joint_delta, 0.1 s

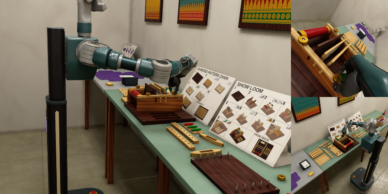R joints 78 30 -76 73 111 -79 -66, 575 -34 943, 0 -1 -100, -26 97 -1, 13, tips 15 28 124, 15 66 125, 7 45 63, -10 42 57, -22 41 52. Torso joints 674. Base. Camera -182 -1612 1348, 33 91 -25, 94 -33 5

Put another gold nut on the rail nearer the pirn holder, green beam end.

R500500500500500500500507t495496500i504504500m500500503r500499502l501499502 B500500500
